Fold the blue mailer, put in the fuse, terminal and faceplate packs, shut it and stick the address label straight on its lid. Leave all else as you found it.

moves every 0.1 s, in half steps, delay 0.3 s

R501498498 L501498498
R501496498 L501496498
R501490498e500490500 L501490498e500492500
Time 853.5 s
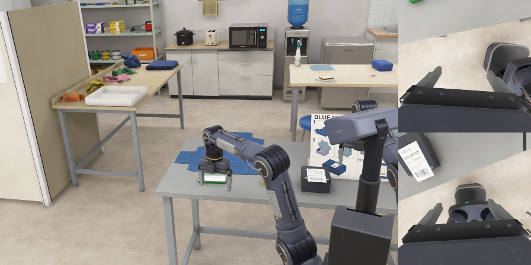C523 R636675565500600500588500452110e640642491 L502701584500600500588500452110e545640518

R501482496e501480498 L501480498e500480500
R501470496e501470498 L501470496e500470500
R501462498e498464499 L501462496e500464500
R501454498e499458502 L501452498e500456500
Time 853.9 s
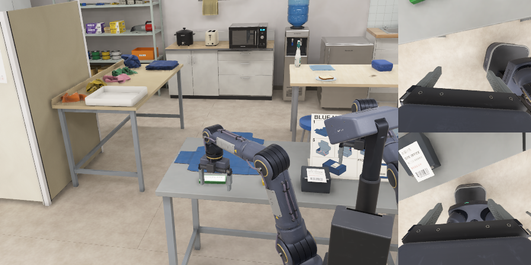C523 R636673565500600500588500452110e640642492 L502700584500600500588500452110e544639519

R501448498e499456504 L501446498e500454500
R501444498e499456504 L501444498e500454500
R501446498e499456504 L501446498e500454500
R503452497e500454500 L501452498e499454502
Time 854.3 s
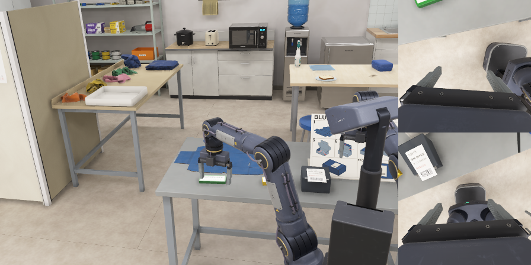C523 R636665565500600500588500452110e640635492 L502691584500600500588500452110e544632518

R503454497e501454498 L501454498e500454500
R501454496e500454500 L501454498e500454500
R501454498e500456500 L501452498e500454500
R501452498e499456502 L501452496e502454501
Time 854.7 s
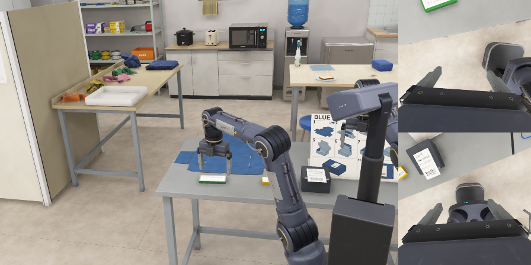C523 R636655565500600500588500452110e640626492 L502681584500600500588500452110e544623518

R501454498e500454500 L503454497e500454500
R501454496e500454500 L501452498e500454500
R501454496e500456500 L501452498e499456502
R501452496e500456500 L501452498e500456500
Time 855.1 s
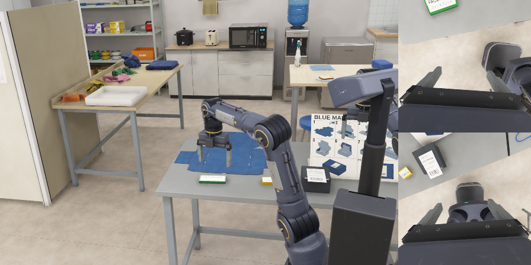C523 R636647565500600500588500452110e640616492 L502673584500600500588500452110e544614518

R501458498e498458499 L503458497e500456500
R501456498e498456499 L501456498e500456500
R501454498e500456500 L501454498e500456500
R501452496e500456500 L501452498e500456500
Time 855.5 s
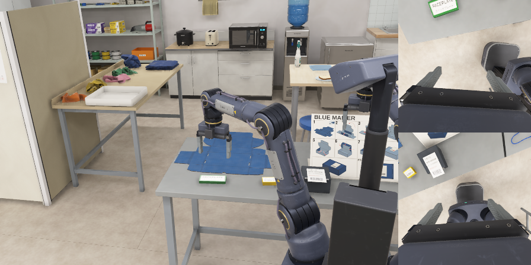C523 R636636565500600500588500452110e640607492 L502663584500600500588500452110e544604518

R503454497e500456500 L501452496e502456501
R501456496e500456500 L501454496e502456501
R501456498e500456500 L501454498e500456500
R501454498e500454500 L501454498e500454500
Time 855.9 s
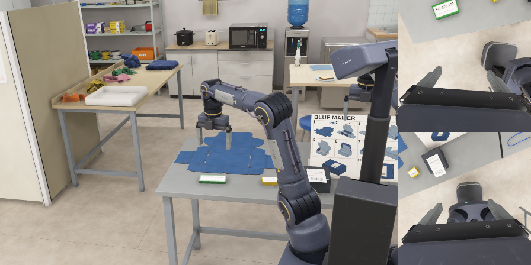C523 R636627565500600500588500452110e640598492 L502653584500600500588500452110e544595518

R501456496e498456499 L501456496e500456500
R501456496e498456499 L501456496e500456500
R501456496e500456500 L501454498e500456500
R501460498e501456498 L501458498e499456502
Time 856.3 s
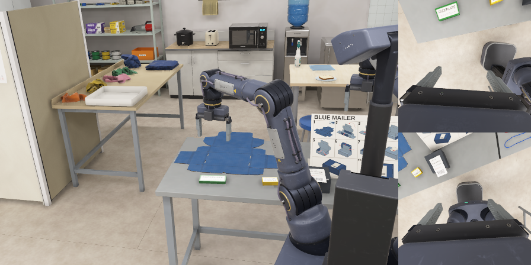C523 R636618565500600500588500452110e640589492 L502644584500600500588500452110e544586518

R502466499e499454496 L501466498e500456500
R501476496e499464496 L501476496e500466500
R501486496e499482498 L501486496e500482500
hold
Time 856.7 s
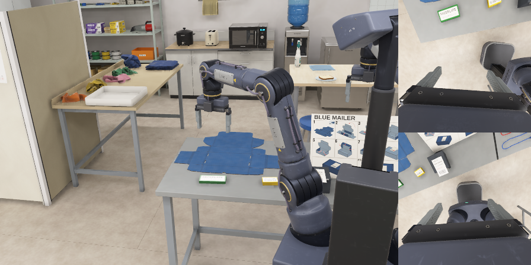C523 R636610565500600500588500452110e640580492 L502636584500600500588500452110e544577518

hold
hold
B500501500
B498503499
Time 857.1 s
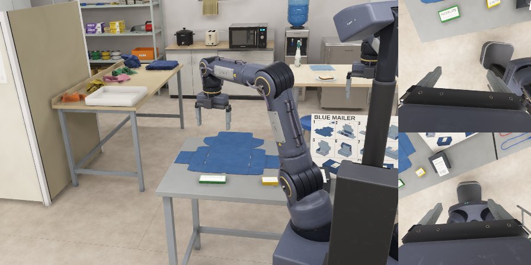C523 R636608565500600500588500452110e640575491 L502634584500600500588500452110e544573518

B496507497
B494511495
B491515493
L501498498 B489519491
B487523489
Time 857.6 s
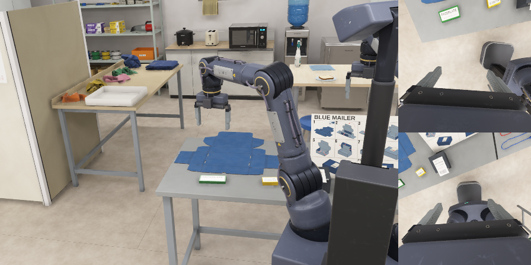C523 R635608565500600500588500452110e638575491 L501634584500600500588500452110e543573519

B485527488
B482531486
B481534484
B479538482
